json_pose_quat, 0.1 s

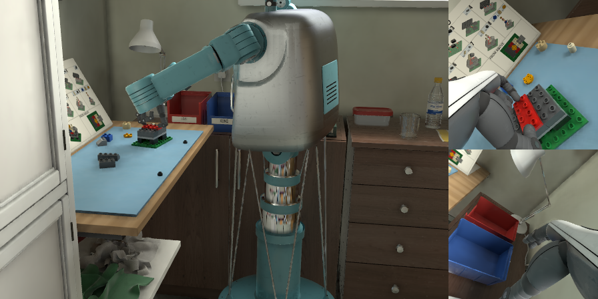R 300 -468 284, 0 0 -100, 100 0 0, 96, tips 15 -12 123, 21 106 124, 4 106 125. L 443 124 62, 0 0 -100, -100 -4 0, 30, tips 16 -17 106, 16 -80 107, 6 -45 63. Base. Camera -590 1696 557, 41 -86 -29, -90 -43 0
{"right": {"position": [0.300, -0.468, 0.284], "rotation": [0.000, 0.707, 0.707, 0.000], "gripper": 0.096, "thumb": [0.015, -0.012, 0.123], "index": [0.021, 0.106, 0.124], "middle": [0.004, 0.106, 0.125]}, "left": {"position": [0.443, 0.124, 0.062], "rotation": [0.001, -0.721, 0.693, -0.002], "gripper": 0.030, "thumb": [0.016, -0.017, 0.106], "index": [0.016, -0.080, 0.107], "middle": [0.006, -0.045, 0.063]}, "base": [0.000, 0.000, 0.000]}

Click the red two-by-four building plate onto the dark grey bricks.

{"left": {"position": [0.443, 0.125, 0.065], "rotation": [0.001, -0.721, 0.693, 0.000], "gripper": 0.031, "thumb": [0.015, -0.017, 0.106], "index": [0.015, -0.083, 0.111]}}
